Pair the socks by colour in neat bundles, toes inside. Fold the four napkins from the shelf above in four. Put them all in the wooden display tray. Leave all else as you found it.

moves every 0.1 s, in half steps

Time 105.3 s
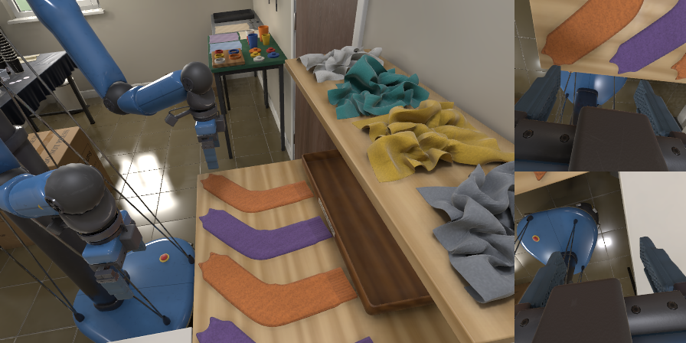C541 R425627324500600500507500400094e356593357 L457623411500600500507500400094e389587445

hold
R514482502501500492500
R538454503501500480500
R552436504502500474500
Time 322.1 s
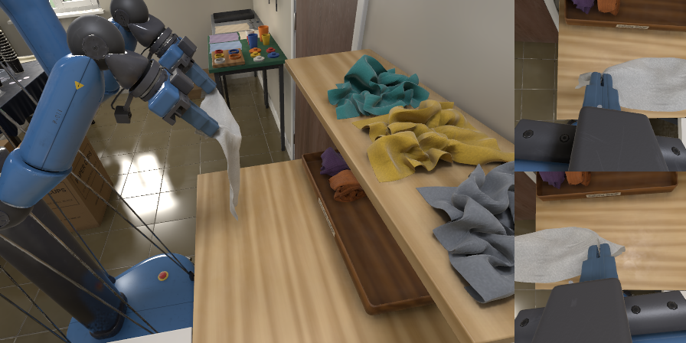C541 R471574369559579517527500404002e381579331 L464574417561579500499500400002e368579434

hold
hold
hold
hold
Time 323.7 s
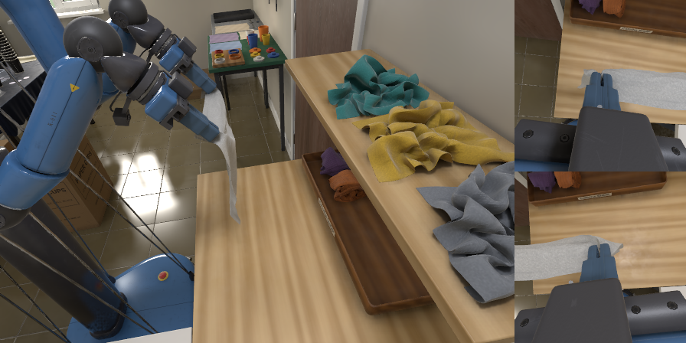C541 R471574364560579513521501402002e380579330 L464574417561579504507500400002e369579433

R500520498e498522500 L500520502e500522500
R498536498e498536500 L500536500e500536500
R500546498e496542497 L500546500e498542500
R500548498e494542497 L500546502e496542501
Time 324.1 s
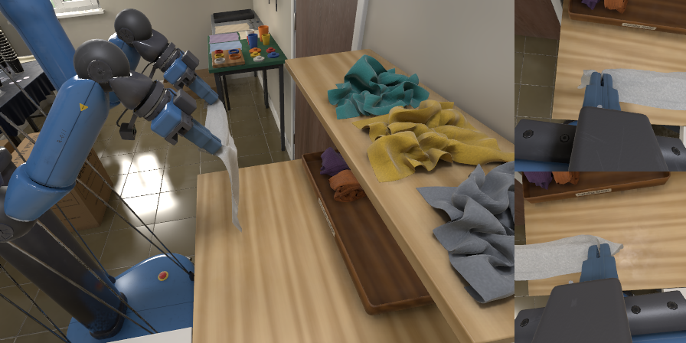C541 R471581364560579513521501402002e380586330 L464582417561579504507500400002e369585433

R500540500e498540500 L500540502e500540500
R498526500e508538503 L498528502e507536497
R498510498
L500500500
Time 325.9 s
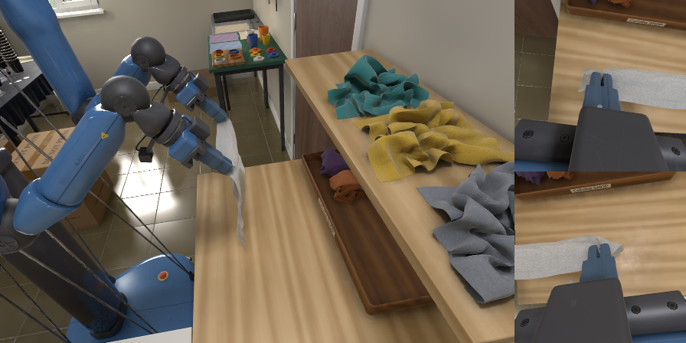C541 R476596364560579513521500402002e379593329 L469596418561579504507500400002e368592434

R550530505 L549530509
R548530505 L547530509
R548530503 L545530511
R546534503 L545536511
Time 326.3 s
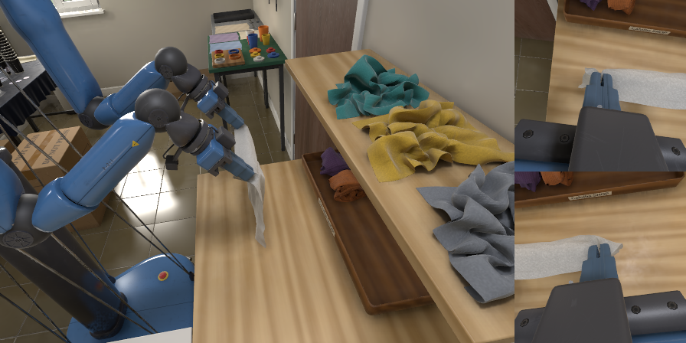C541 R487603366560579513521500402002e385592332 L479603420561579504507500400002e373592433

R544540504 L545542509
R544544504 L543544508
R546544503 L543544508
R546544503 L545546511
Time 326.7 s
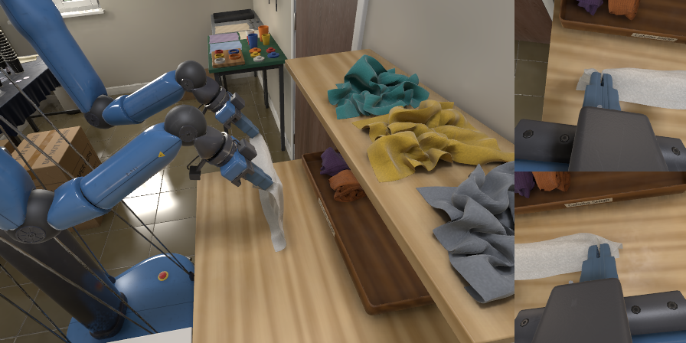C541 R497613367560579513521500402002e390592333 L489613421561579504507500400002e379591432

R546544505 L545546511
R544546504 L543546508
R544544502 L543544508
R546544503 L543544508
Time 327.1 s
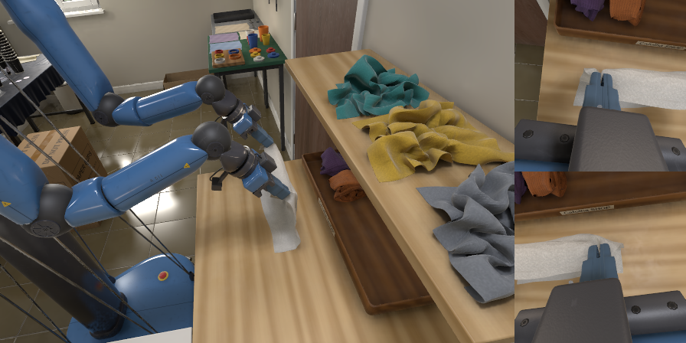C541 R507623369560579513521500402002e397590335 L499623422561579505507500400002e385590432

R546544503 L543544510
R544544504 L545544511
R542540504 L541542508
R526524500 L523526505
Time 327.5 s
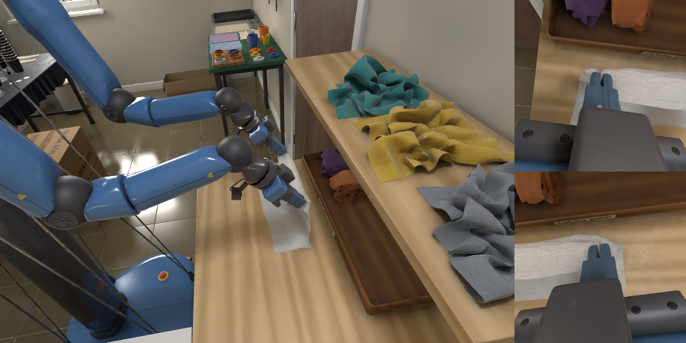C541 R517633370560579513521500402002e405588338 L509633424561579504507500400002e394587431

L507508505
hold
hold
hold
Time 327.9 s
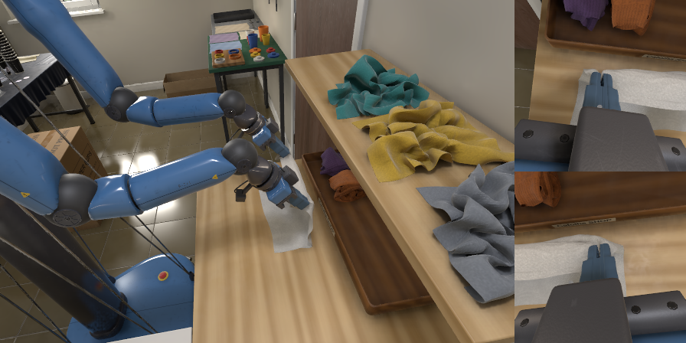C541 R517634370560579513521500402002e406587338 L510633424561579504507500400002e395586431

hold
hold
hold
hold
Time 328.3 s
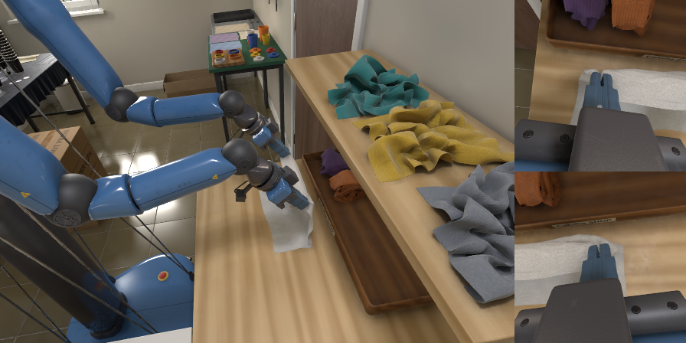C541 R518634370560579513521500402002e406587338 L510634424561579504507500400002e395586431

hold
hold
hold
hold
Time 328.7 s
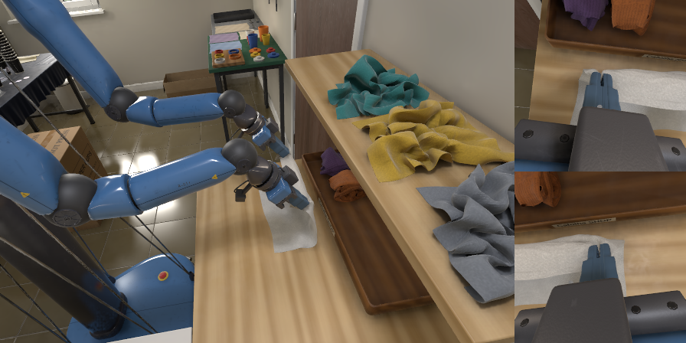C541 R517634370560579513521500402002e406587338 L510634424561579504507500400002e395586431

hold
hold
hold
hold
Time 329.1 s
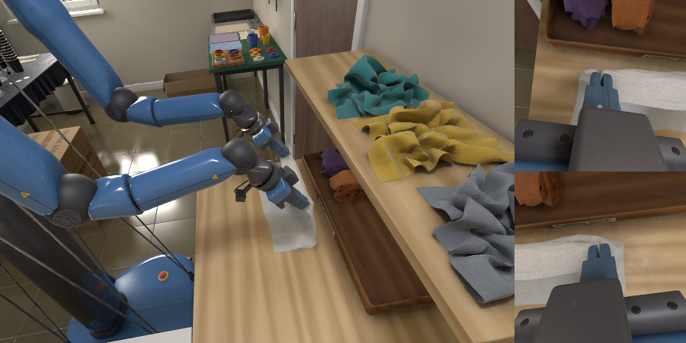C541 R517634370560579513521500402002e406587338 L510634424561579504507500400002e395586431

hold
hold
R502522498 L498522502
R502544498 L496544501
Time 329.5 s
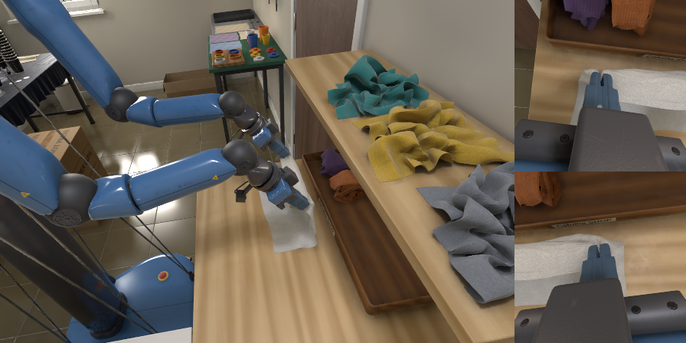C541 R518636370560579513521500402002e406587338 L510635424561579504507500400002e395586431

R505550497 L495552503
R501550496 L494550501
R487550494 L480550499
R473550494 L466552499
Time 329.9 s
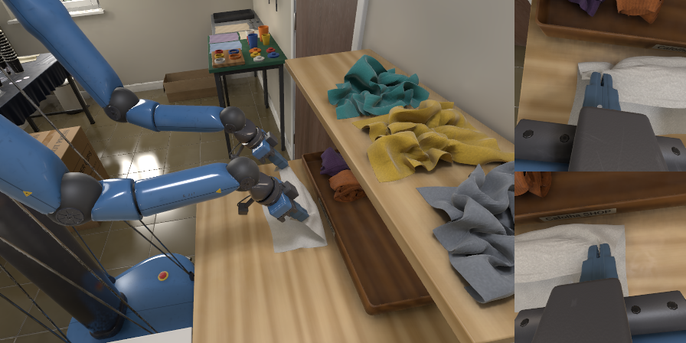C541 R517647370560579513521500402002e406587338 L508647423561579504507500400002e394587431

R463550493 L460552498
R463548491 L460548496
R467538491 L464538497
R475526494 L470528500
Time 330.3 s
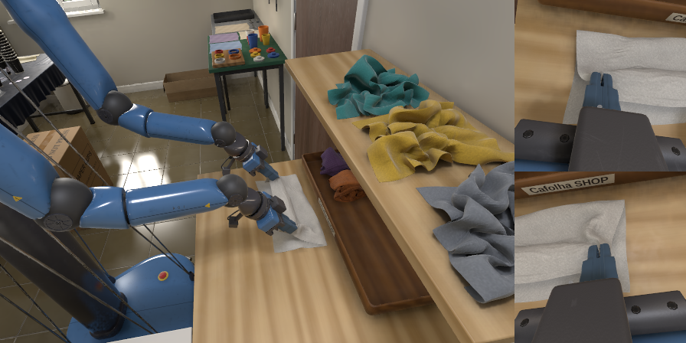C541 R510657369560579513521500402002e401589337 L500657422562579504507500400002e388589431

R475522494 L472524500
R475520494 L472522500
R475518492 L472520500
R477518493 L472520498
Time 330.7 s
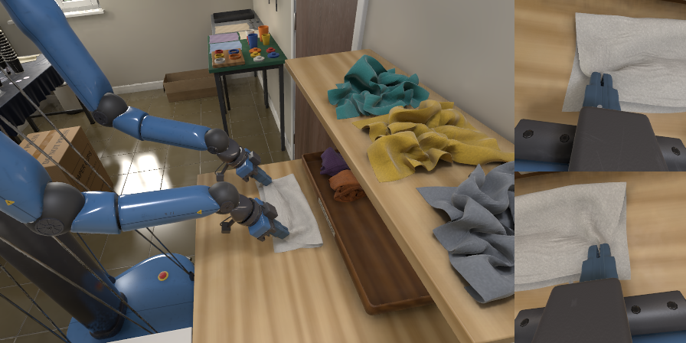C541 R504661368560579513521500402002e397590336 L494661422561579504507500400002e383590432

R485512494 L482512499
hold
R500500498
hold
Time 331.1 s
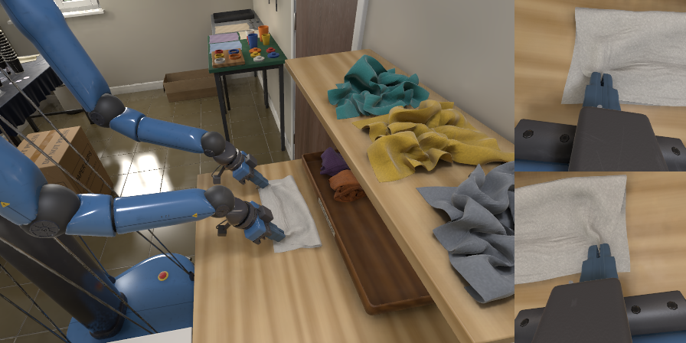C541 R502663368560579513521500402002e395591335 L492663421561579504507500400002e382590432

hold
hold
R499502496 L493504503
R499504496500502500518 L490506503502500500518
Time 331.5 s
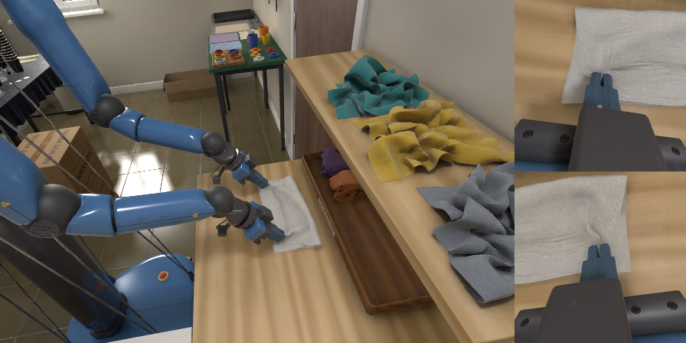C541 R502663368560579513521500402002e395591335 L492663421561579504507500400002e382590432

R501502490 L489504508
R503500482498500500527 L493502517502500500527
R503500482 L497500518
R502498488500500500535 L498500512500500500512
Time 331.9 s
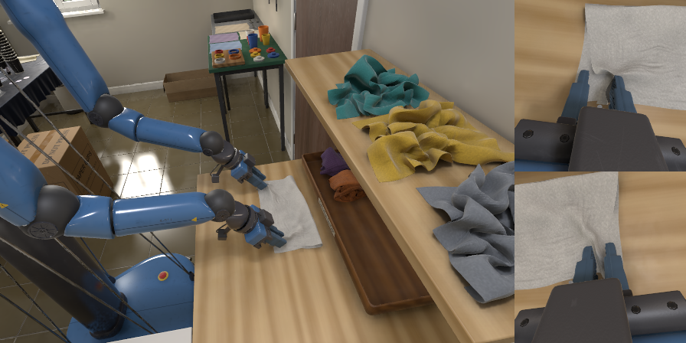C541 R502664365560579513521500402022e395591334 L491664424562579505507501400035e380591432

R501498490 L496500512
R501498490500502500517 L496500512500500500509
R501498490 L499498510
R499496490 L499496510
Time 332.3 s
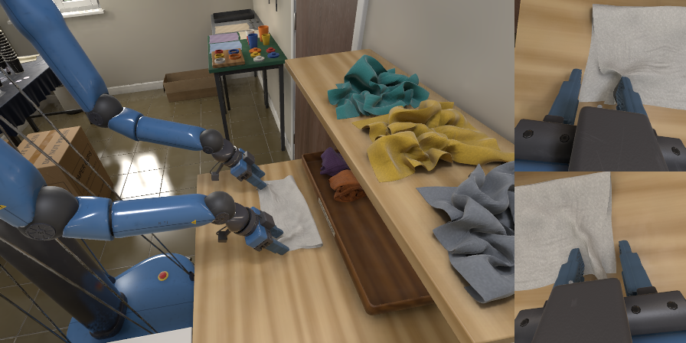C541 R503663363560579512520500402046e395591334 L490664426561579505507501400046e379591433

R498480488 L494480511
R496464485 L490464513
R494458483 L488456512
R493458481500500502500 L486456516500500502500
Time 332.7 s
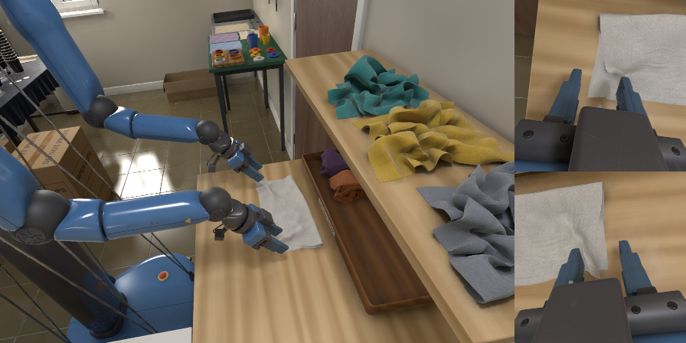C541 R502656359560579512520500402046e391591332 L488656429561579505507500400046e375592434

R492466469497500510500 L474458527501506508500
R492476454495500520500 L458464538502512516500
R491480448495500523500 L451466543499516518500
R492480446495500523500 L449466543499518520500
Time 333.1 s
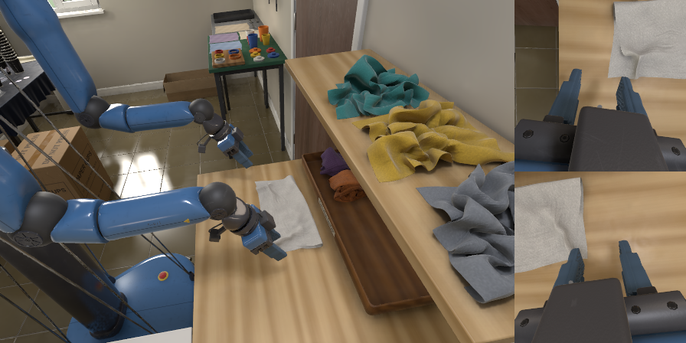C541 R500650349548587510520499402046e392591331 L479647438552585499497501400046e369592435

R490480446495500523500 L449466543501516520500
R491480450495500521500 L454468542501514518500
R494488469498500514500 L472480526500510512500
R499496490
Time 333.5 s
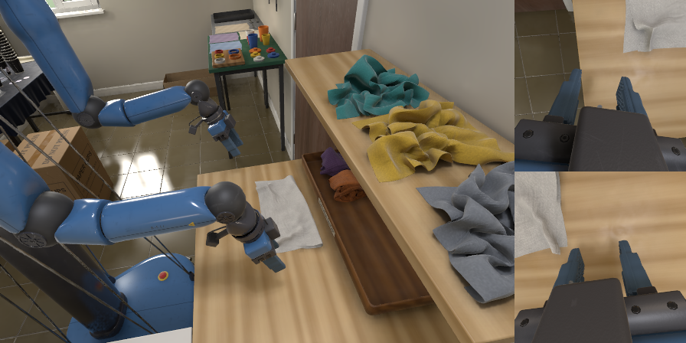C541 R498647340537593508521500402046e396591330 L471642445542590495488500401046e367593436

hold
L500500500
hold
hold
R489492535497500504500 L489486508500498500500
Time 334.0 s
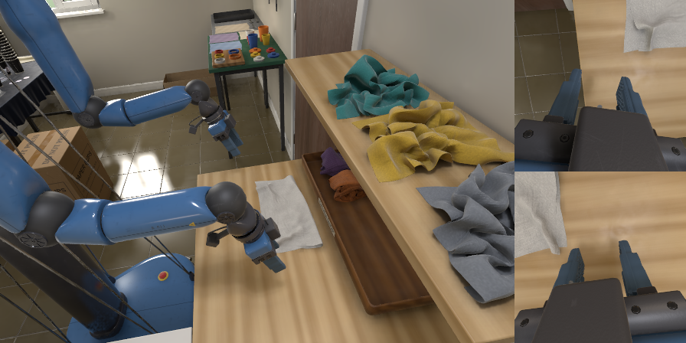C541 R498647341537593508521500402046e397590330 L471642445542591495488500401046e367593436

R480486570497502510497 L478474515500498498497
R478484582497502510500 L473470518500498498500
R478486582497500510500 L473470518
R478486582497500510500 L475468517500496498500
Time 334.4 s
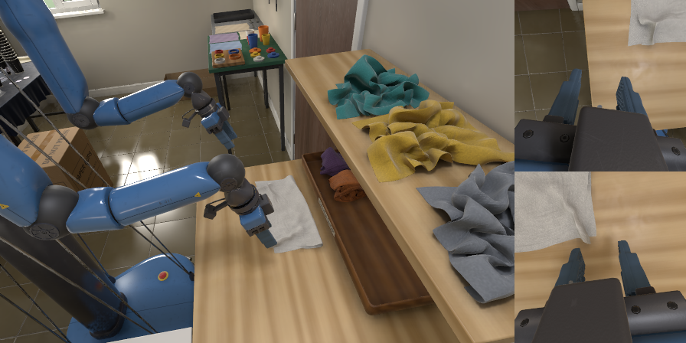C541 R494644357531595504520498402043e398590334 L465635448543590496489500401046e362593435

R478484582496502512500 L475468517
R478484582496502512500 L475468517500498500500
R478484582499500510500 L475470517500498500500
R478486580499500510500 L475472519500496498500
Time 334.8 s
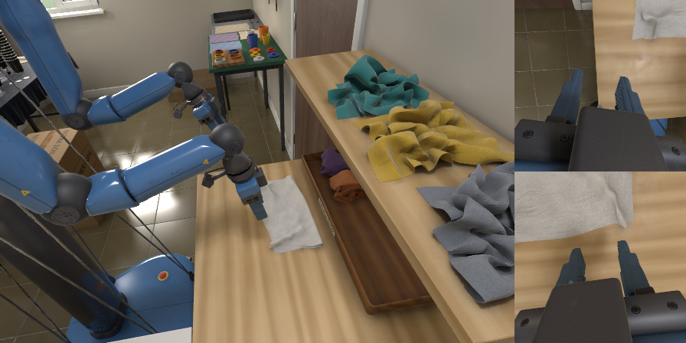C541 R489641376523597501519497402043e403588341 L460628452544590497492501400043e358593434

R478486580496502512497 L475470519500496498497
R478484582496502512500 L473468516
R478484582499500510500 L473470516500498500500
R478484582499500510500 L475470519500498498500
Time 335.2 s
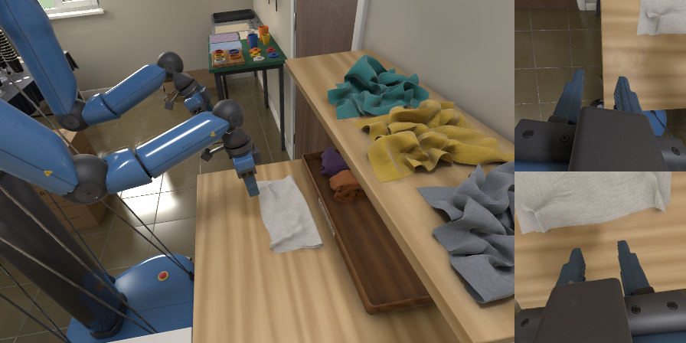C541 R484637394515599499518496402043e409584350 L454622456545589498494501400040e355592433

R476484579497502510496 L475470517500498498500
R476484579497502510500 L475470517500498498500
R478484582498500512500 L475468519500496498497
R478482582498500512500 L475468517
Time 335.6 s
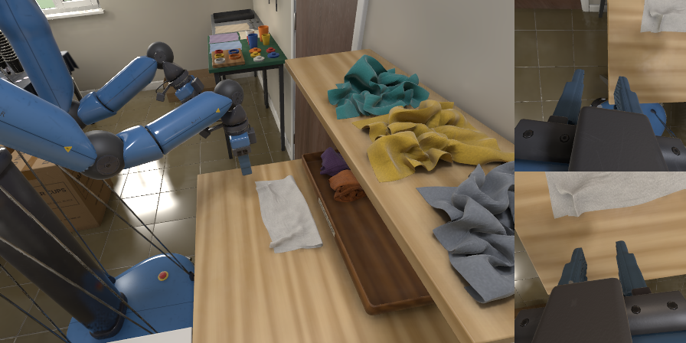C541 R479635410508600496517495402039e414578362 L449616459546589499495501400040e353592431

R479484574497502510500 L478472515498498500500
R487492545 L484484510
R496496516
hold
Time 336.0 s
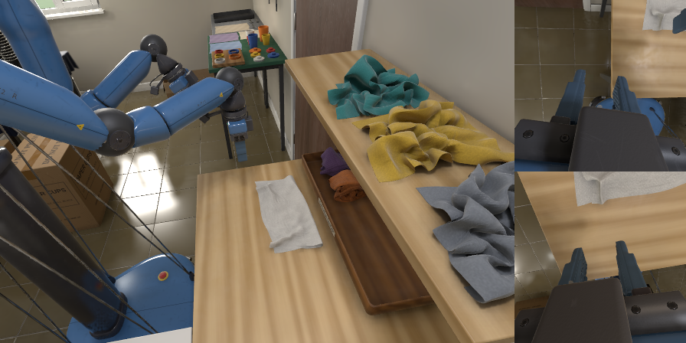C541 R476632423503600494517494402039e417572369 L445611462547588499497500400037e352592431

hold
hold
hold
hold
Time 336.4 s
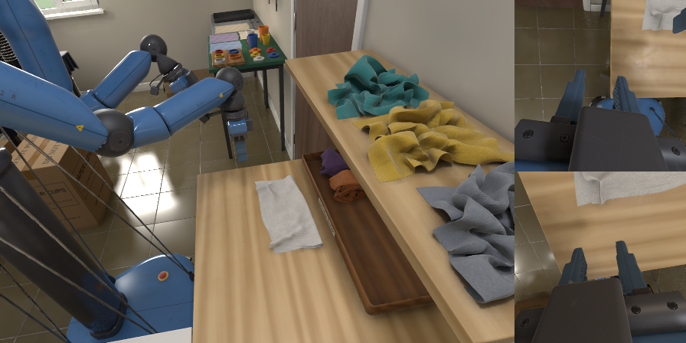C541 R476632422503600494517494402039e417572369 L445611462547588499497500400037e352592431

hold
B504500500
R500500498 B512500500
B520500500
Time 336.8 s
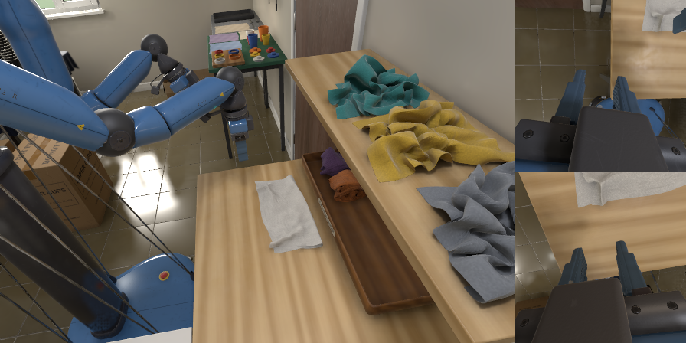C541 R477631423503600495517494402039e420572369 L446611462547588499497500400037e354592431

L508502501 B526500501
B530499501
B532499501
B530500500
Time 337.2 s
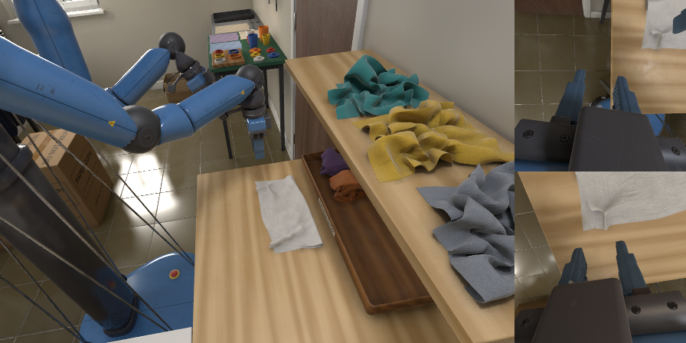C541 R491632425503600494517494402039e432572371 L460611464547588499497500400037e367592433

B526500500
B520500501
B512500501
hold
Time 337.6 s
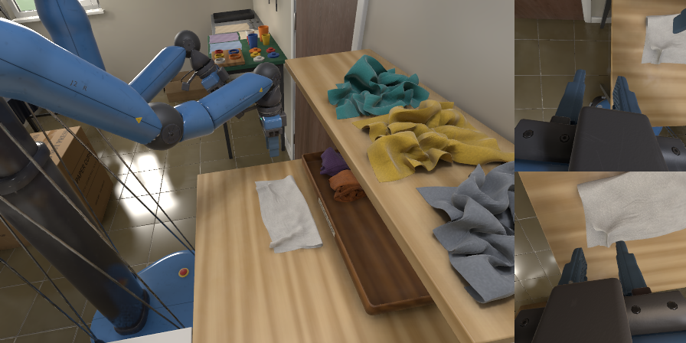C541 R500632426502600494517494402039e442572373 L470611466546589499497500400037e376592434

hold
hold
hold
hold
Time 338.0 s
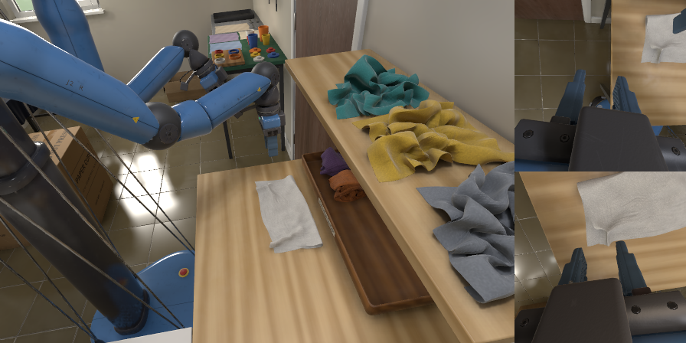C541 R499632426503600495517494402039e441572373 L468611465547588499497500400037e376592434

hold
B500500500
R500508500e500508500 L500508500e500508500
R496520499e500524500 L496522499e500524500
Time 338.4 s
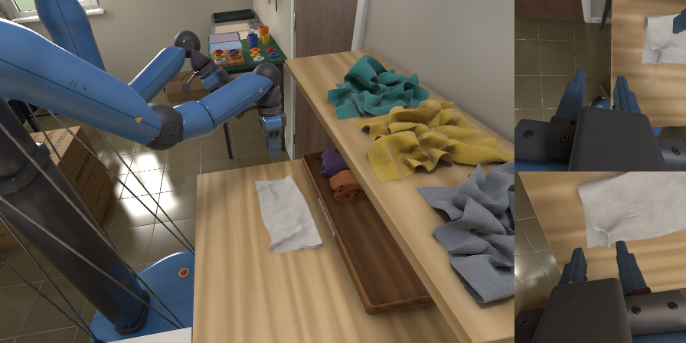C541 R500633426503600494517494402039e441573373 L469612466547588499497500400037e376593434

R496536499e500538500 L496536499e500538500
R500548500e500542500 L500546500e498542500
R502552500e500540500 L502552500e496540497
R502546500e500540500 L502546500e498540500
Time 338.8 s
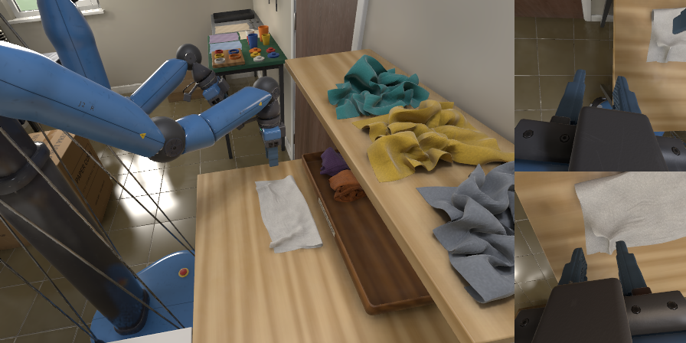C541 R499643426503600494517494402039e441581373 L468622466547588499497500400037e375601434

R500540500e500540500 L500540500e500540500
R500536500e500540500 L498536500e502540500
R500536500e500540500 L498538500e500540500
R500538500e500540500 L500540500e500540500
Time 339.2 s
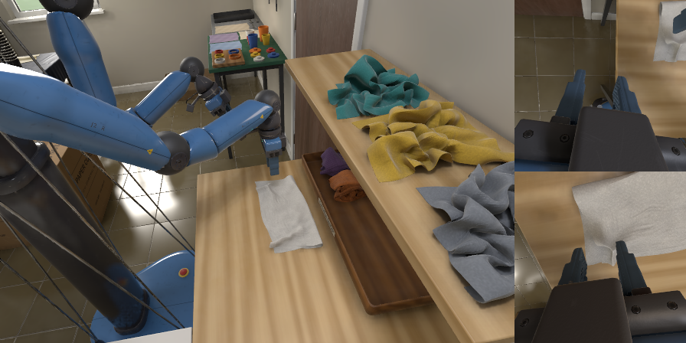C541 R500652426503600494517494402039e441590373 L468631466547588499497500400037e375610434

R500534500e500540500 L500534500e502540500
R500522500e500536500 L500522498e506536503
hold
L500498500
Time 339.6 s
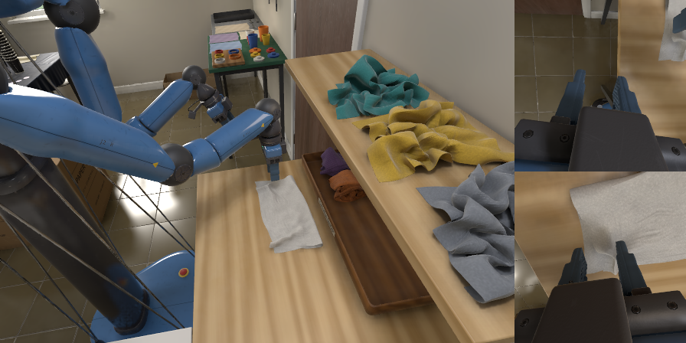C541 R500657426503600494517494402039e441598373 L469636465547588499497500400037e376617434

hold
hold
hold
R504516499
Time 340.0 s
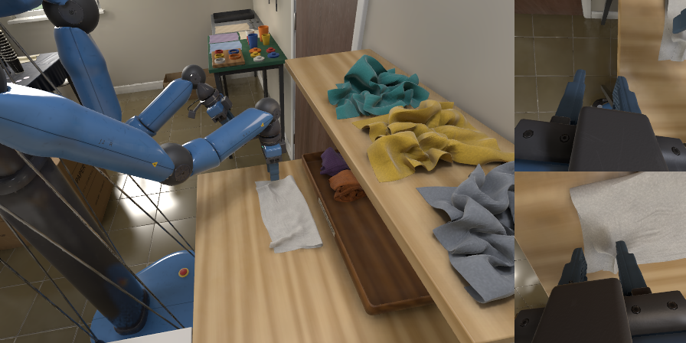C541 R500657426503600495517494402039e441597373 L469636465547588499497500400037e376617434

R507530497502498500500
R508534497504498501500
R508532497504498501500
R504526499
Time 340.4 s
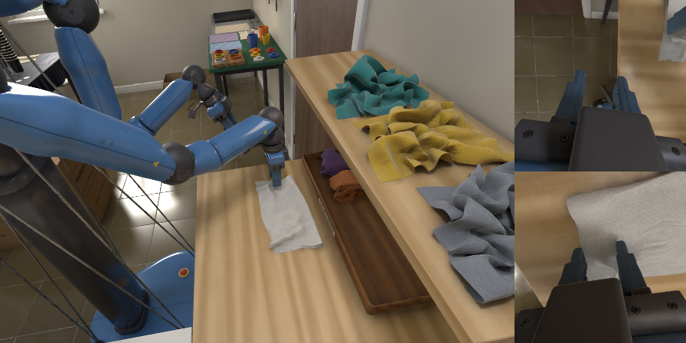C541 R501664425502600497519496402039e443597372 L469636465547588499497500400037e376617434

R500520500
R500516502
R500514500
R498508500
